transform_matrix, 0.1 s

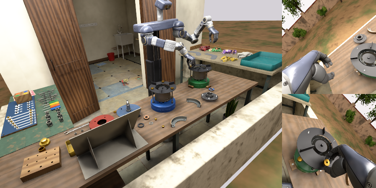R 340 141 217, 2 1 -100, 86 51 2, 15, tips 15 30 124, 24 62 125, 6 57 125, -10 43 56, -22 42 51. L 372 413 424, 0 -1 -100, -100 10 0, 22, tips 15 -28 124, 24 -65 125, 6 -65 125, -10 -41 65, -22 -39 59. Base. Camera 1405 -1134 782, -76 45 -47, 55 83 -9
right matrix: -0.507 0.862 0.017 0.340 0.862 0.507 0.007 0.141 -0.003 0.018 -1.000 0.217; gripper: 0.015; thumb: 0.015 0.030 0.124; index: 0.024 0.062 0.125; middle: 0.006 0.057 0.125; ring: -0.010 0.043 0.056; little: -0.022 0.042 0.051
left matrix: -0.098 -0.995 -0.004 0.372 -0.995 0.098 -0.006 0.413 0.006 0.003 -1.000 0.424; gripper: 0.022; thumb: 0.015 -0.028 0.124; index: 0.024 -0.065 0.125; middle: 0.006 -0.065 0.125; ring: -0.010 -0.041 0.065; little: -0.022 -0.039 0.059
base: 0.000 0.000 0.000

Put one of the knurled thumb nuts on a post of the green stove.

right matrix: -0.507 0.862 0.017 0.341 0.862 0.507 0.007 0.141 -0.003 0.018 -1.000 0.213; gripper: 0.000; thumb: 0.017 0.044 0.120; index: 0.022 0.051 0.122; middle: 0.006 0.055 0.124; ring: -0.010 0.042 0.056; little: -0.022 0.041 0.051
left matrix: -0.100 -0.995 -0.006 0.372 -0.995 0.100 -0.006 0.413 0.006 0.005 -1.000 0.425; index: 0.024 -0.066 0.125; little: -0.021 -0.039 0.059
